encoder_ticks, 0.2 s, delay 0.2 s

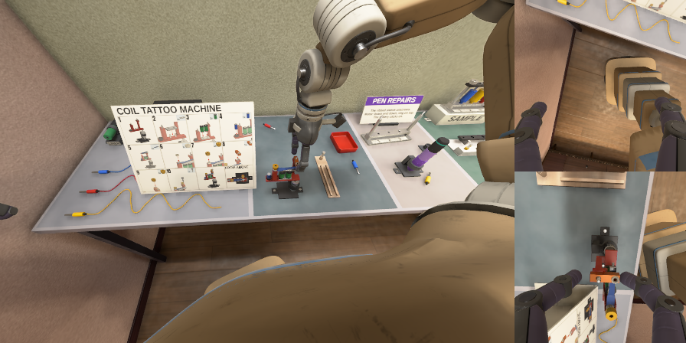R joints 128 35 -122 122 -66 20 13, 340 -254 985, 0 0 -100, -94 33 0, 45, tips 0 -31 146, 0 31 147. L joints 163 38 -124 119 -82 54 -113, 283 298 1166, 0 0 -100, 0 -100 0, 126, tips 0 75 146, 0 -74 147. Torso joints 497. Base. Camera 89 -28 1357, 55 -23 -81, -38 -92 0
3510,2443,663,3437,1292,2281,2192,45,0,-31,146,0,31,147,3904,2482,642,3397,1111,2661,763,126,0,75,146,0,-74,147,497,0,0,2048

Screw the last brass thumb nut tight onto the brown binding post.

3539,2446,676,3435,1275,2317,2188,45,0,-31,146,0,30,147,3904,2482,642,3397,1111,2661,763,126,0,75,146,0,-74,147,497,0,0,2048
